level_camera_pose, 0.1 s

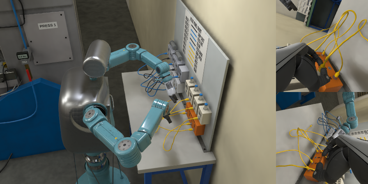R 147 985 1044, 46 88 6, -14 0 99, 12, tips 17 28 106, 18 66 107, 6 43 74. L 214 1071 1298, 43 90 5, -11 0 99, 2, tips 18 -35 106, 19 -57 107, 6 -45 63. Base. Camera 1245, -1 61 79, 100 2 0
R537746511546588506486500599012t500500500i500500500m500500500 L553768574543590505489500599002t500500500i500500500m500500500 B500500500

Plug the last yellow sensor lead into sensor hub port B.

Rm499500500 L555780569544590505489500599000t501491496i502510494m500500499
